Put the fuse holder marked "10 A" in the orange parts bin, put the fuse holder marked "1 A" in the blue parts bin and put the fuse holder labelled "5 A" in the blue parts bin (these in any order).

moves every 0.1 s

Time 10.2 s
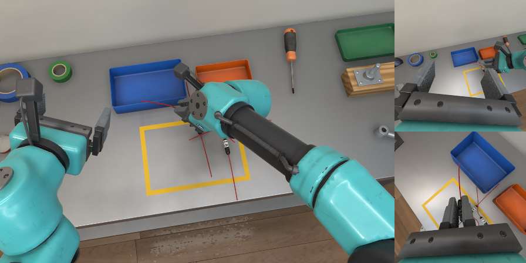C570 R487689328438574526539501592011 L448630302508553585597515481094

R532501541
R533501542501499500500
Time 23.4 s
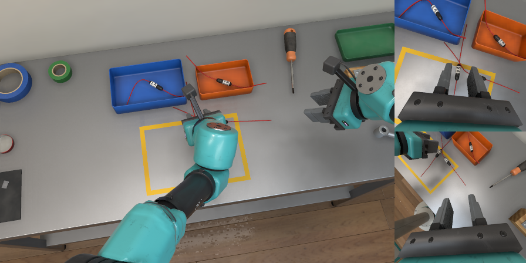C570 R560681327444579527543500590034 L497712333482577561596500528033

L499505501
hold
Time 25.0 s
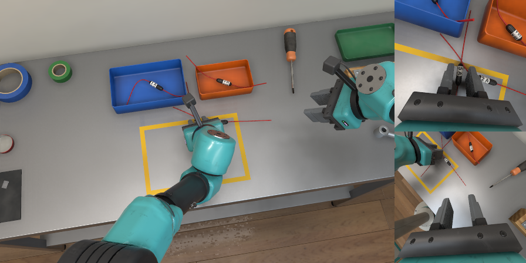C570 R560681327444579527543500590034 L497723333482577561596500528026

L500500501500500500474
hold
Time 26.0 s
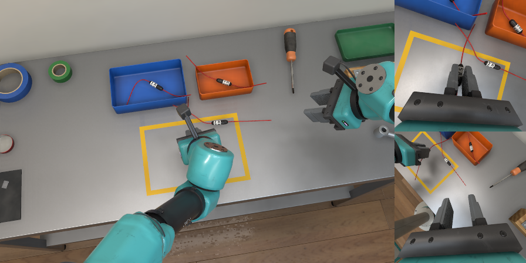C570 R560681327444579527543500590034 L493715321480578559595502531012

L482462473499490501500
L480456487501488501500
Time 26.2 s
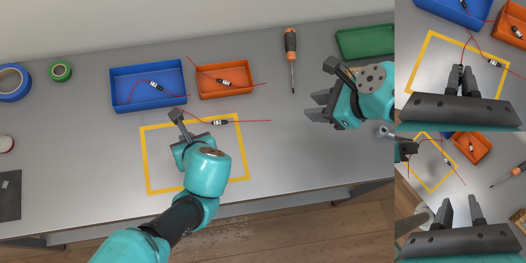C570 R560681327444579527543500590034 L489706316475578557592502538010

L478453502503487501500
L474461520504486501500
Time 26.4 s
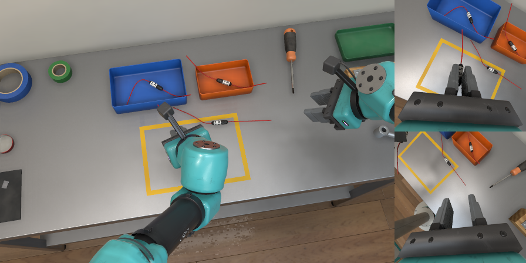C570 R560681327444579527543500590034 L485698316470577556589502545010

L472470533504485501500
L472483541503485501500
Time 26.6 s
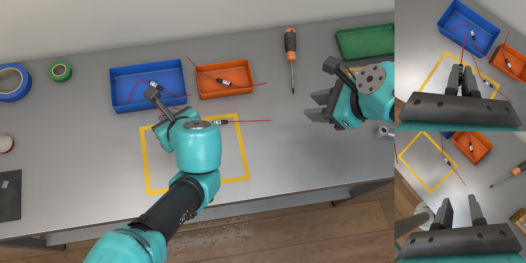C570 R560681327444579527543500590034 L478691325462575554582500557010

L473492544502486501500
L473498547502486501500
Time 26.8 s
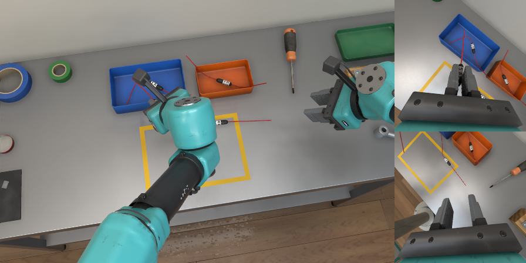C570 R560681327444579527543500590034 L472689335457574551576500565010

L474501548503486502500
L475505546503487502500
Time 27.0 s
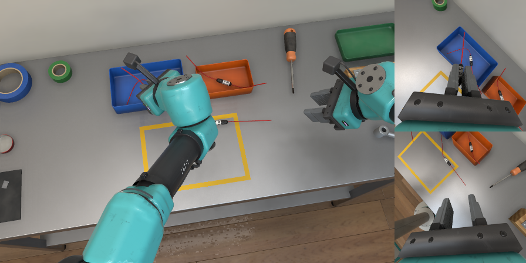C570 R560681327444579527543500590034 L466690345451573547569499572010

L476510543502487501500
L481517533502488500500
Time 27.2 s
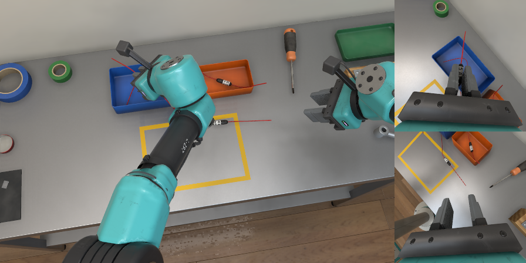C570 R560681327444579527543500590034 L461692353447573543562499579010

L487524523501490500500
L493522513499494501500
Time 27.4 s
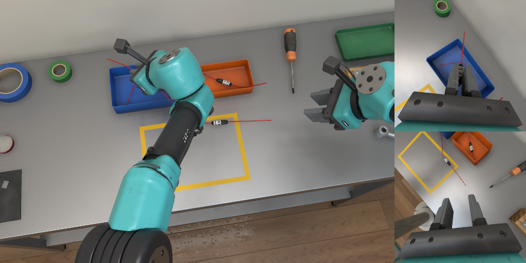C570 R560681327444579527543500590034 L459697357444573540557499582010

L496519507498496500500
L498510503499497500500
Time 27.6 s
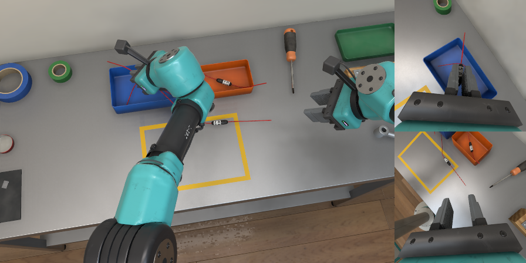C570 R560681327444579527543500590034 L458700358443573537554500584010

hold
hold
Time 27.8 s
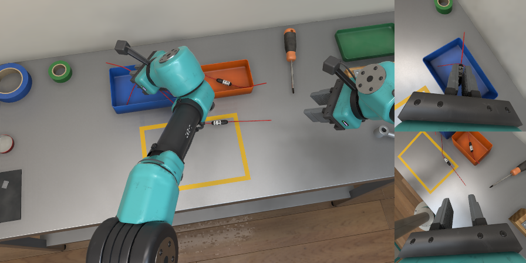C570 R560681327444579527543500590034 L458701358443573537554500584010

hold
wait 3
L500513500498500497500
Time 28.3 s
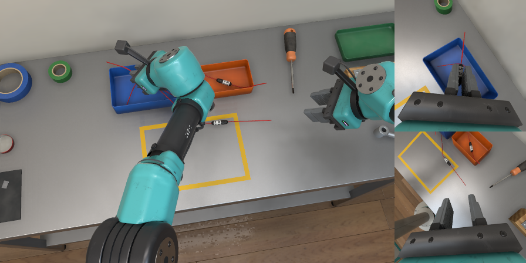C570 R560681327444579527543500590034 L458701358443573537554500584010

L499526501495500493500
L497534502494500491500
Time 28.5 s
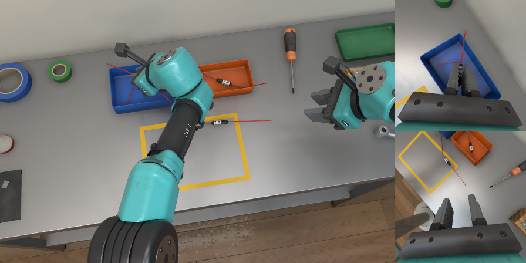C570 R560681327444579527543500590034 L458706359446577534554500584010

L497532502495500491500
L497528501497500495500
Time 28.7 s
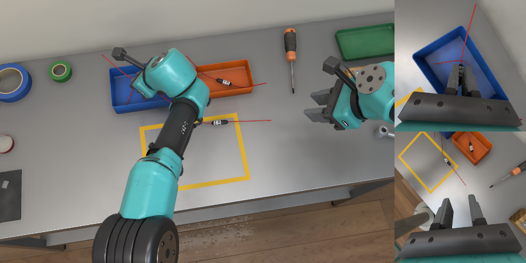C570 R560681327444579527543500590034 L457713359452582531554500584010

L497523502
L498518502
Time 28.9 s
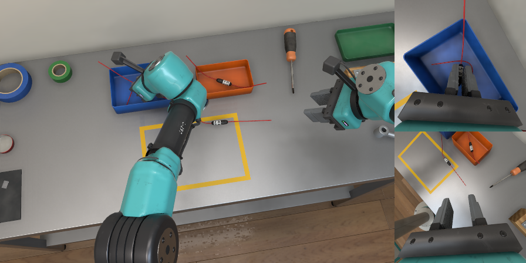C570 R560681327444579527543500590034 L456719359453583530554500584010

L498513501500500500512
hold
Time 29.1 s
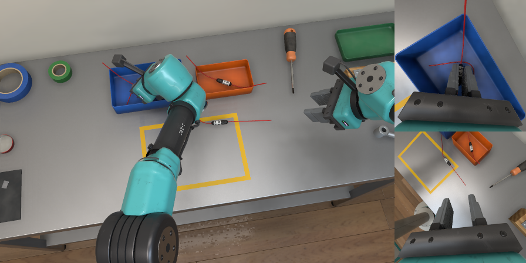C570 R560681327444579527543500590034 L456721360453583530554500584010

L500502500
hold
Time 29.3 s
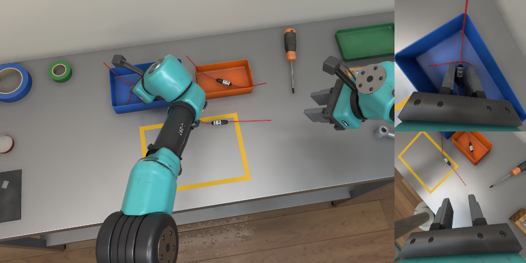C570 R560681327444579527543500590034 L456722360453583530554500584022

hold
L500502500500500500500
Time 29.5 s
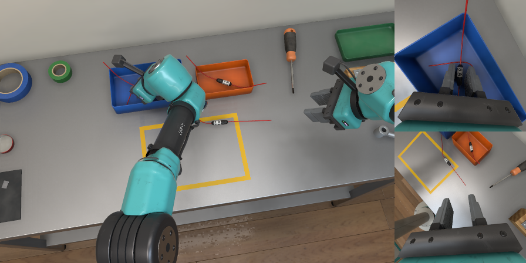C570 R560681327444579527543500590034 L456722360453583530554500584022

hold
hold
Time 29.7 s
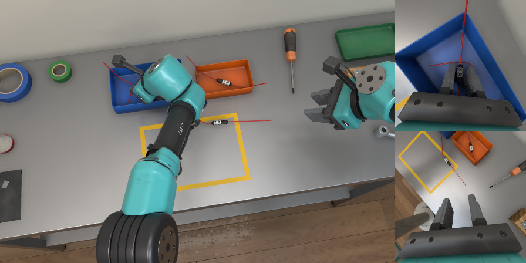C570 R560681327444579527543500590034 L456722360453583530554500584022

L502492499
L505481497
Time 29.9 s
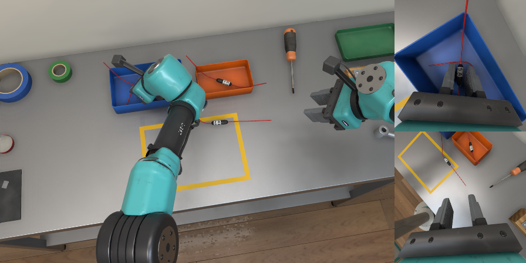C570 R560681327444579527543500590034 L456722360453583530554500584022

L508468495
L509462493500500500512
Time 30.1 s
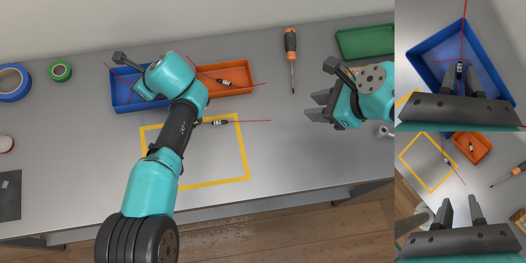C570 R560681327444579527543500590034 L458714358453583530554500584022

L510458488
L510457483
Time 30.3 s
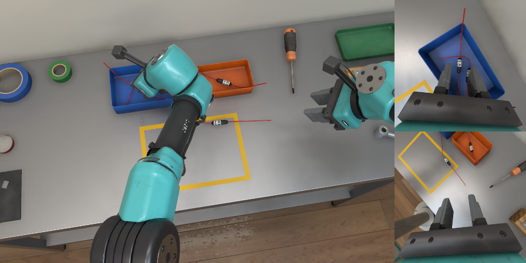C570 R560681327444579527543500590034 L459708357453583530554500584033

L508461476
L506466470500500500500
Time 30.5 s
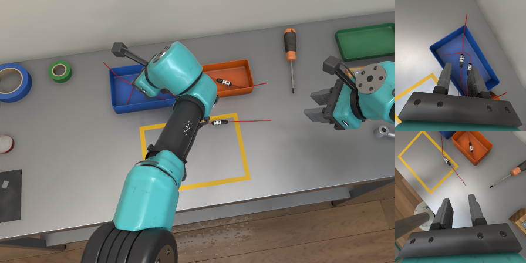C570 R560681327444579527543500590034 L462697351453583530554500584034

L505470465
L503477463
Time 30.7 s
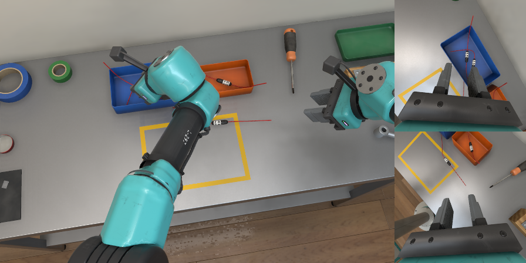C570 R560681327444579527543500590034 L463690344453583531554500584034

L501483468
L501488475
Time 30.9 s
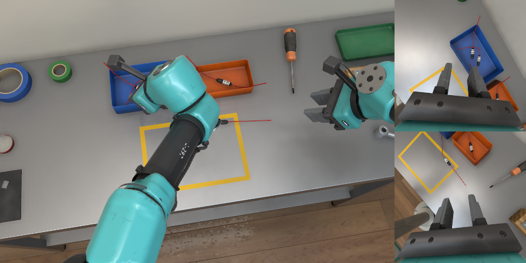C570 R560681327444579527543500590034 L464687338453583531554500584034

L500494486
L500498495
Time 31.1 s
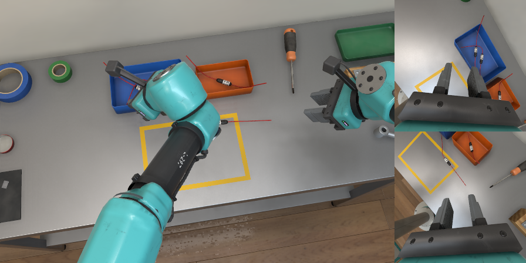C570 R560681327444579527543500590034 L464684333453583531554500584034

hold
hold
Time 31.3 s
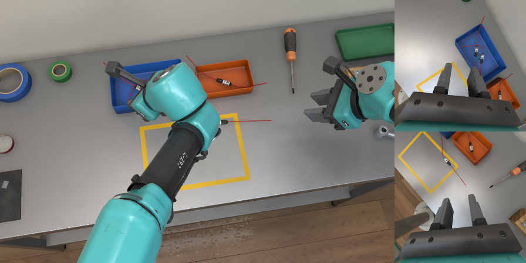C570 R560681327444579527543500590034 L464684333453583531554500584034

hold
hold
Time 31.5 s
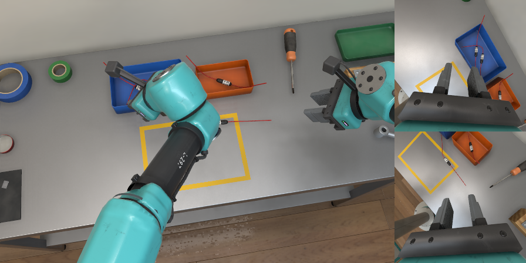C570 R560681327444579527543500590034 L464684333453583530554500584034

hold
hold
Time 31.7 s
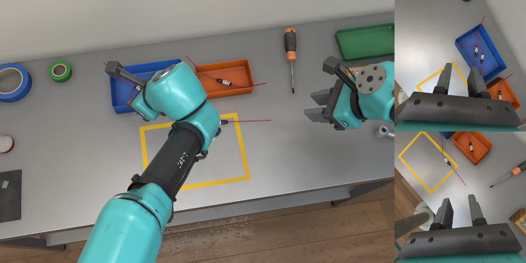C570 R560681327444579527543500590034 L464684333453583530554500584034

hold
hold
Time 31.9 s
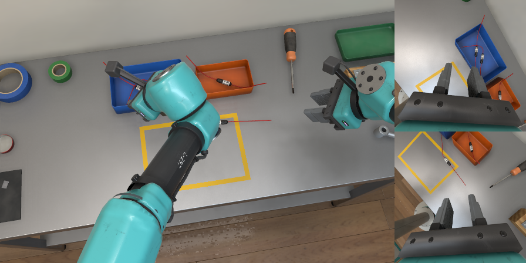C570 R560681327444579527543500590034 L464684333453583530554500584034

done
